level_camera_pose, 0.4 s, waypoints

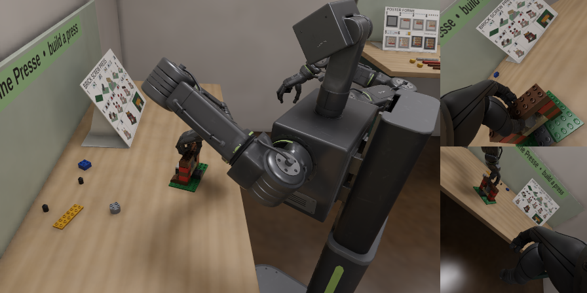R 319 536 1159, 0 100 0, -100 0 1, 40, tips 13 13 105, 20 65 105, 5 65 105, -9 34 55, -18 33 50. L -57 638 888, -1 100 0, 97 1 -25, 26, tips 12 -19 104, 20 -58 105, 5 -58 104, -8 -36 47, -18 -35 43. Base. Camera 737, 4 56 83, 100 -8 0
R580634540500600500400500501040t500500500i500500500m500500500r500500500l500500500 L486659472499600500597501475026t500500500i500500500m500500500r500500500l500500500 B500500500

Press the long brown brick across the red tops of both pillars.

R579634540500600500400500501040m500501501l501500499 L486659472500600500597500475032t500503500i500497500m500497500
